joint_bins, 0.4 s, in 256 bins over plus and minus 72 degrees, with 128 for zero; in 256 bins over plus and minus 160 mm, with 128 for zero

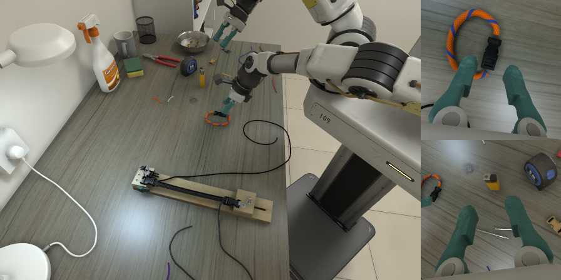R joints 61 42 -45 108 -104 -76 -141, 133 -589 171, 67 -6 -74, -9 -100 0, 32. L joints -58 77 38 56 109 -45 64, 238 -407 47, 29 -31 -91, -73 -68 0, 30. Torso joints 627. Camera 675 82 641, -39 -51 -77, -81 59 2

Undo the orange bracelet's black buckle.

128 128 128 128 128 128 128 113 127 135 128 122 127 131 124 107 128
